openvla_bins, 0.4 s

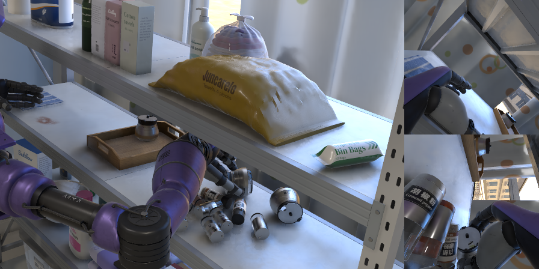R 112 163 1933, 68 58 45, -15 -49 86, 79, tips 27 27 218, 42 129 219, 11 135 219, -17 71 107, -37 70 96. L -757 -151 2359, 91 31 -28, -39 38 -84, 168, tips 26 19 216, 37 -182 218, 7 -183 219, -22 -184 213, -49 -181 180. Camera 948, 9 -91 -39

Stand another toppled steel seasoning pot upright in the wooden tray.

128 120 125 130 128 128 97 128 128 128 128 128 128 128 128 128 128 129 123 127 129 124 128 128 128 128 128 128 255 128 128 128 128 128 128 128 128 128 128 128 128 128 128 128
